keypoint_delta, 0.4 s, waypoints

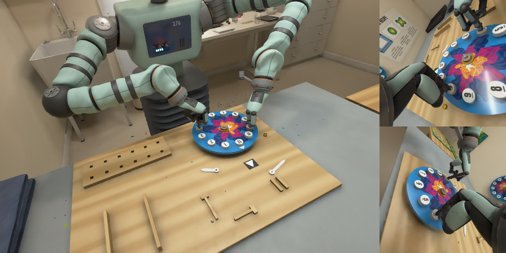R -13 422 534, 1 100 -1, 96 -1 -28, 0, tips 18 37 68, 15 39 104, 5 36 63. L 157 423 515, 0 100 -1, 44 1 90, 0, tips 18 -37 68, 15 -36 103, 5 -37 63. Base. Camera 480, -7 62 78, 99 10 0

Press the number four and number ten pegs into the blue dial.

R500512499498501501498501501t500501501i500501501m500500500 L501512500499501502499501502t500500500i499495502m500500500 B500500500
